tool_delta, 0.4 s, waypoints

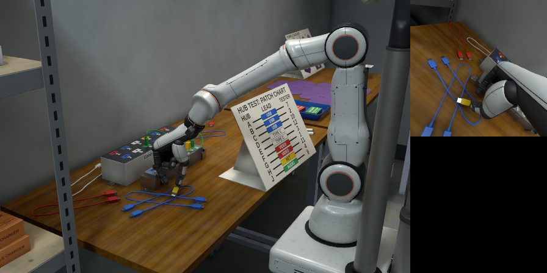R -101 638 1289, 6 100 -3, -92 6 38, 10, tips 21 44 177, 22 89 178, 9 62 105, -14 57 94, -31 55 84. Base. Camera 1560, 0 36 93, 100 -1 0

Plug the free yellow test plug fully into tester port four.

R512499514500500503501t500500500i500500500m500500500l500500500 B500500500
